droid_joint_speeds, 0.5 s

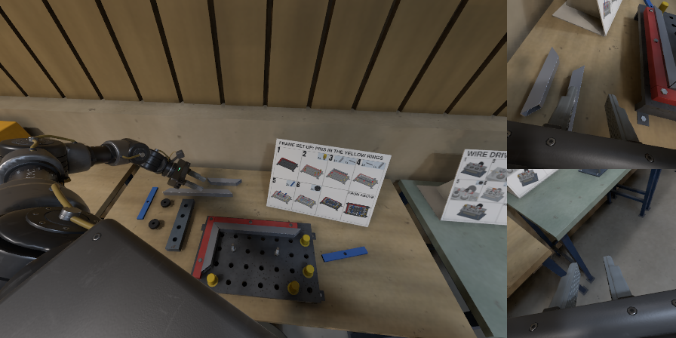R joints -32 102 -82 128 83 -20 -106, 232 -605 186, 75 -23 -61, -29 -96 0, 34. L joints 37 76 -67 80 -31 39 -144, 461 486 111, 36 -70 -61, -89 -46 0, 40. Torso joints 830. Base. Camera 120 40 727, 61 35 -71, 50 -87 0

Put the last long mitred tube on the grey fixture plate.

[0.00, 0.00, 0.00, 0.00, 0.00, 0.00, 0.00, 0.69, 0.10, -0.19, -0.16, -0.55, -0.12, 0.30, -0.27, 0.64, 0.000, 0.000, 0.000, 0.000]
